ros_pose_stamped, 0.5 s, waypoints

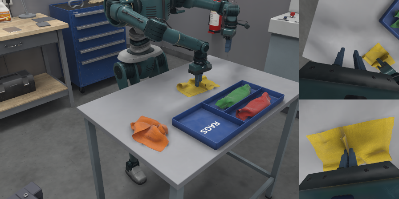R 401 19 14, -1 0 -100, -14 -99 0, 3. L 406 260 152, 1 -1 -100, 34 -94 1, 28. Base. Camera 1201 -1049 665, -65 58 -49, 67 74 -2
right_pose: {position: {x: 0.4007, y: 0.0189, z: 0.0140}, orientation: {x: 0.998, y: -0.068, z: -0.006, w: 0.002}}
right_gripper: {position: 0.0033}
left_pose: {position: {x: 0.4064, y: 0.2595, z: 0.1517}, orientation: {x: 0.985, y: 0.172, z: 0.006, w: 0.004}}
left_gripper: {position: 0.0280}
base: {forward: 0.0000, left: 0.0000, turn_left: 0.000}

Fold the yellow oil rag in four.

right_pose: {position: {x: 0.3998, y: 0.0176, z: 0.0206}, orientation: {x: 0.998, y: -0.064, z: -0.009, w: 0.000}}
right_gripper: {position: 0.0005}
left_pose: {position: {x: 0.4067, y: 0.2596, z: 0.1515}, orientation: {x: 0.985, y: 0.172, z: 0.006, w: 0.004}}
base: {forward: -0.0001, left: -0.0002, turn_left: 0.000}
